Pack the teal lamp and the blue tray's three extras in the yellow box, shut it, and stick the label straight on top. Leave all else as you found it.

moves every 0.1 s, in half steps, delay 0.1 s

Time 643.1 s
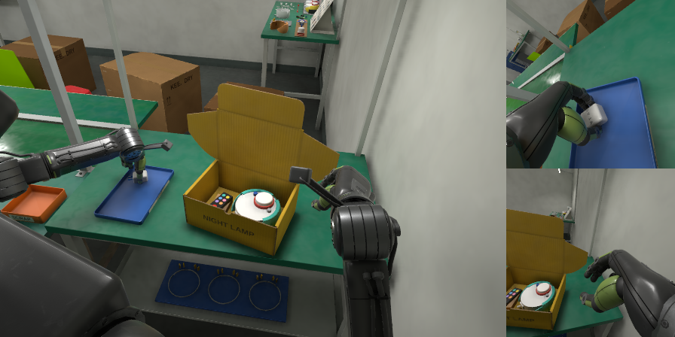C538 R539606360477579556559465573026t515526625i524568625m506568625r490540566l479539560e543637268 L415671454491600497528500404031t515477624i524431625m506430626r490460559l479460553e369618379

L541424482500518498500
L566428472498524500500r499499499l500499499
L581436467498522500500e532480519
L589444462500520500500e540482519
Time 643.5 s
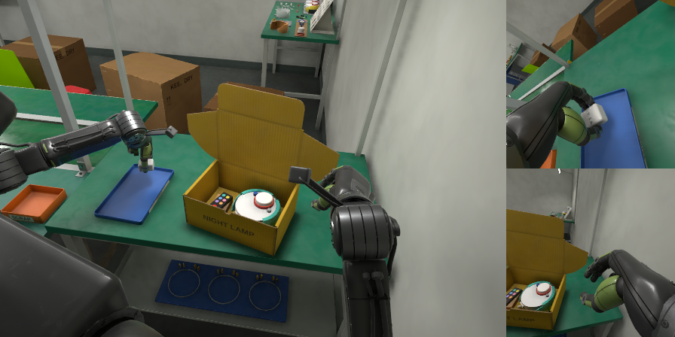C538 R539606360477579556559465573026t515526625i524568625m506568625r490540566l479539560e543637268 L426656450492600498514499401031t515477624i524431625m506430626r490459557l478459552e369614381

L591450460500520500500r500499499
L591456458500520500500
L591458458500522500500
L591462456500524498500
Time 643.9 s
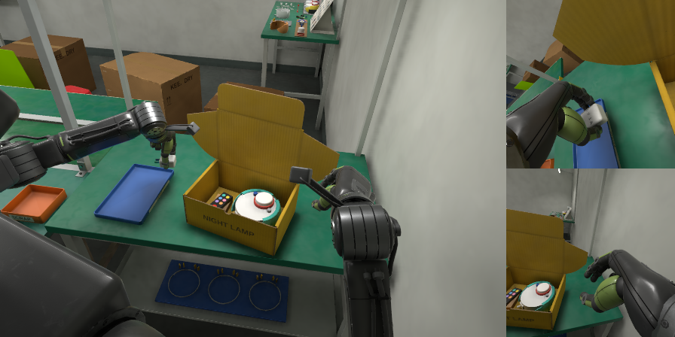C538 R539606360477579556559465573026t515526625i524568625m506568625r490540566l479539560e543637268 L446646442491600499499499400031t515477624i524431625m506430626r490458556l478459551e379611384

L592468454500524498500
L594478454500526500500e561490505
L594486452500528500500e560490503
L592494450500530498500
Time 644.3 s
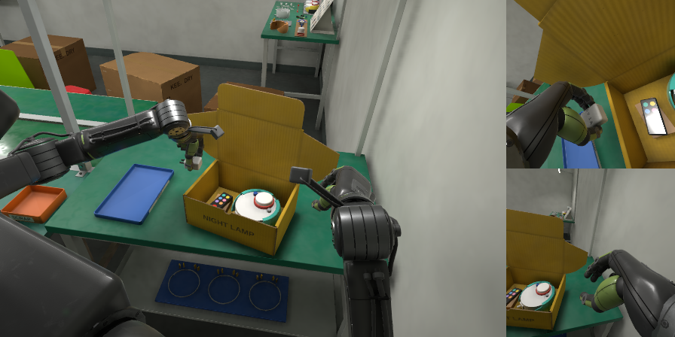C538 R539606360477579556559465573026t515526625i524568625m506568625r490540566l479539560e543637268 L464641433491600501482499402031t515477624i524431625m506430626r490458556l478459551e392610386

L592504448500534498500
L571508460502526500500
L533502481502512500500
L504498496500504498500
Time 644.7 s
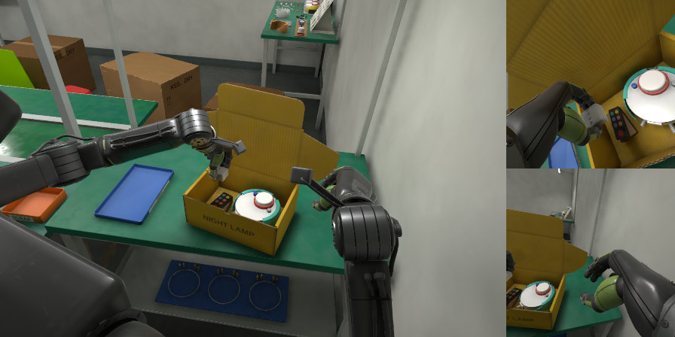C538 R540606360477579556559465573026t515526625i524568625m506568625r490540566l479539560e544637269 L484642423491600503460500408031t515477624i524431625m506430626r490458556l478459551e403610384

hold
hold
hold
hold
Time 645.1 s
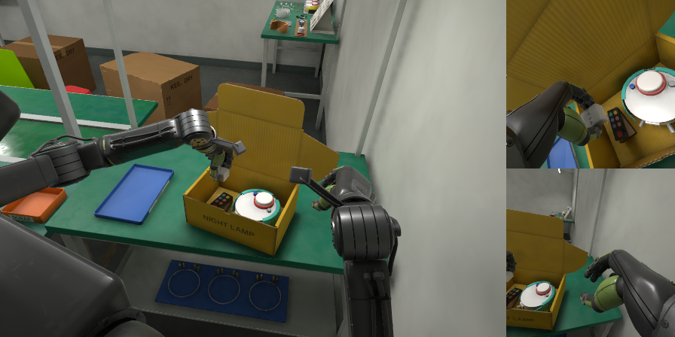C538 R539606360477579556559465573026t515526625i524568625m506568625r490540566l479539560e544637269 L484642423492600503459500409031t515477624i524431625m506430626r490458556l478459551e404610384

L496498498
hold
L496498500
hold
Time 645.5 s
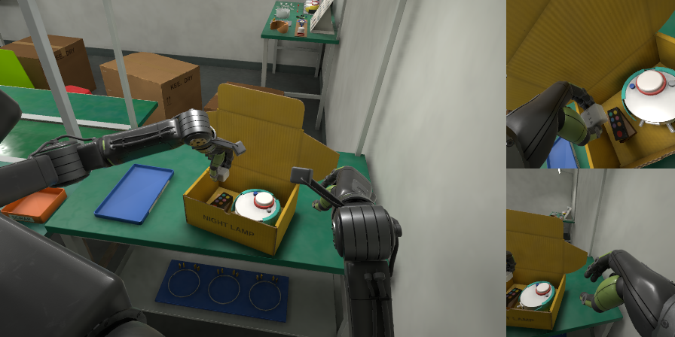C538 R540606360477579556559465573026t515526625i524568625m506568625r490540566l479539560e544637269 L484642423492600503460500409031t515477624i524431625m506430626r490458556l478459551e403610384

hold
L498540498
L498580498500498500500
L496584498
L498564500e497522488
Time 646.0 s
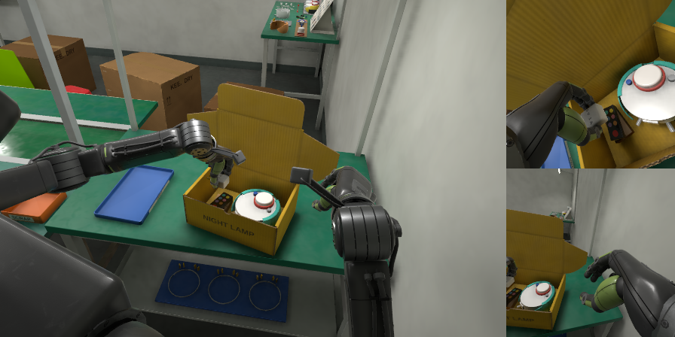C538 R540606360477579556559465573026t515526625i524568625m506568625r490540566l479539560e544637269 L484651423492600503460499408031t515477624i524431625m506430626r490458556l478459551e403614383

L498546498502500500500t502487497i499506499r500499499e499512492
L498532498
L496524498
L496518498
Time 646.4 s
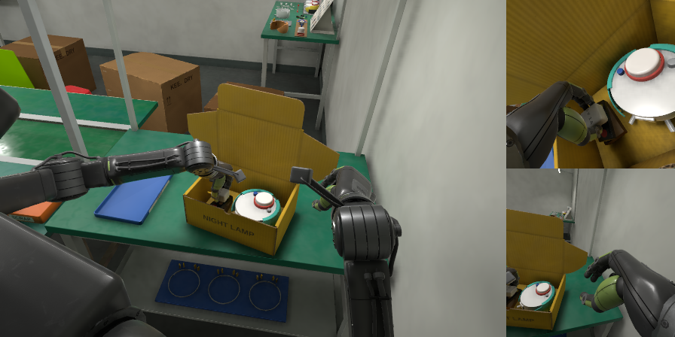C538 R540606360477579556559465573026t515526625i524568625m506568625r490540566l479539560e543636268 L484662423492600504460500408031t516477624i523430625m506430626r490457556l478459551e403618380

L498508498
hold
L498498500
hold
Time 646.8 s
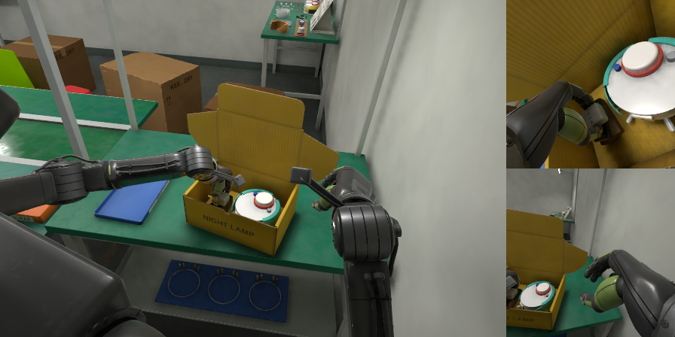C538 R540606360477579556559465573026t515526625i524568625m506568625r490540566l479539560e543636268 L484665423492600504460500408031t516477624i523430626m506430626r490457556l478459551e403619380

R498498502t500495500i500505500m500505500 Lt500491498i500505499m500505498
R507496515498500502500t500493500i500507500m500507500 Lt500497500i500502500m500502500
R519494529496498502500 Lt500501500i500499500m500499500
R523494534496496502500 Lt500503500i500497500m500497500
R523494534496496504500 Lt500504500i500495500m500495500
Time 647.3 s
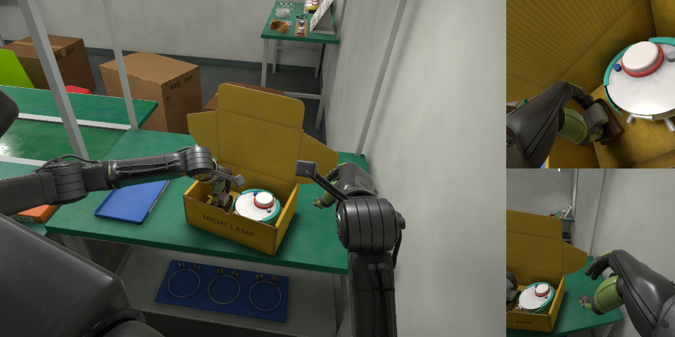C538 R542605364476580555559467574038t515520625i524574626m506574625r490540566l479539560e544635271 L484665423492600504460500408033t516478625i524430626m506430626r490457556l478459551e403619380

R521494534496496504500 Lt500505500i500495500m500494500r500502504l500501502
R521492534498496504500 Lt499503500m500496500r500501504l501502505
R521492534496496504500 Lr500502507l500501504
R523492534496496504500 L496496498
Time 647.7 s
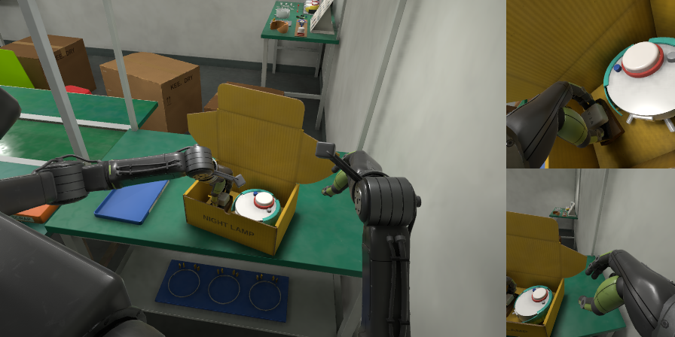C538 R547605371471581552557471577040t515520625i524574626m506575625r490540566l479539560e547631278 L484665423492600504460500408044t516483625i524424626m506424626r490459559l478460554e403619380

R523492534496496504500 L498484498r500500503l500500502
R523492534496496504500 L498468500r500500502
R523492534496496504500 L498446500r500500502
R521492534494496504500 L494430501498500496500r500500502l500500502
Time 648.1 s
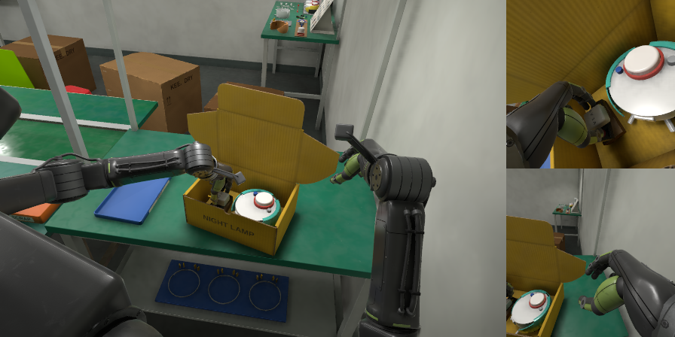C538 R553603379466581548555476580040t515520625i524574626m506575625r490540566l479539560e548626285 L484662423492600504460500408044t515483625i524424626m506423626r490459564l478460557e403618380

R521490534494494504500 L482412506495500486500r500500502
R521490534495494506500 L467402513492500475500e450474520
R519492536495494506500 L450402520489500471500l501500501e431474518
R517494537495494506500 L438410525489500471500e427478512
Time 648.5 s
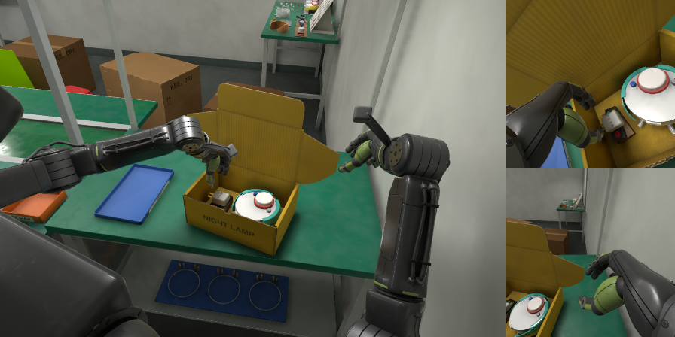C538 R558602387460581543553482583040t515520625i524574626m506575625r490540566l479539560e549620293 L481644424502600500460501408045t515483625i524424626m506423626r490459566l478460559e396613384

R519496536497494506500 L432416532489500471500l501501501
R519500538496494504500 L429420536490500473500
R517500539494494504500 L427424540490500475500
R517502537495496506500 L428428546490500473500
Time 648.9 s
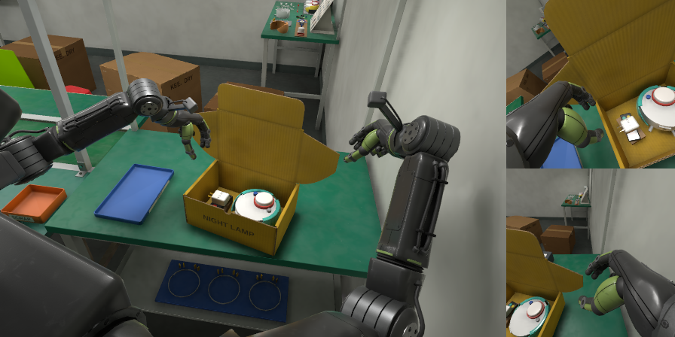C538 R563602396454581537549488587040t515519625i524574626m506575625r490540566l479539560e549613301 L468625431523597493461502408045t515483625i524424626m506423626r490460566l479461560e380609386

R515506537495494506500 L433432556490500473500
R513510539497494506500 L439436563488502473500
R509514537497494506500 L453446578488502473500
R505518534495494506500 L468464589488500473500
